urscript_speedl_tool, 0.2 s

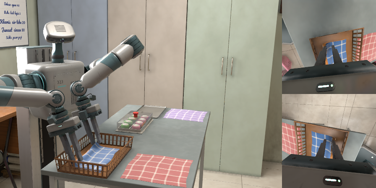R -253 532 1205, 33 94 -7, -91 34 25, 24. L -199 531 1405, 32 94 -11, 91 -34 -25, 24. Base. Camera 569, 0 21 98, 100 -2 0

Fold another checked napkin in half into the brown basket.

speedl(in_tool([0.005, -0.003, -0.044, -0.15, -0.01, 0.01]), a=5) # right
rq_move(207) # right
speedl(in_tool([-0.003, 0.001, -0.047, 0.15, 0.01, 0.00]), a=5) # left
rq_move(207) # left
set_base([0.000, 0.000, 0.00])
